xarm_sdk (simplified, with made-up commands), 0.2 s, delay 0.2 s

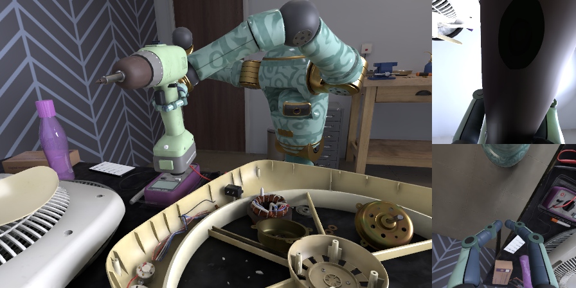R 319 -231 227, 0 0 -100, 50 87 0, 2, tips 0 -7 97, 0 6 97. L 586 99 250, 73 61 -31, -64 77 -1, 0, tips 0 12 93, 0 7 91. Camera 787 506 323, -59 -75 -31, -77 63 -5
right.set_servo_cartesian([318.9, -231.4, 226.8, 179.8, -0.2, 149.9])
right.set_gripper_position(23)
right.move_thumb(0.0, -7.1, 96.8)
right.move_index(0.0, 6.0, 97.1)
left.set_servo_cartesian([586.1, 99.3, 250.0, -179.1, 72.1, -139.5])
left.set_gripper_position(0)
left.move_thumb(0.0, 12.0, 93.0)
left.move_index(0.0, 6.6, 90.9)

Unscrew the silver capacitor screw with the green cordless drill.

right.set_servo_cartesian([319.2, -231.4, 226.5, 179.8, -0.2, 149.9])
right.move_index(0.0, 5.9, 97.2)
left.set_servo_cartesian([567.3, 96.5, 253.3, -179.3, 61.3, -128.0])
left.move_thumb(0.0, -14.3, 74.2)
left.move_index(0.0, 36.7, 46.0)
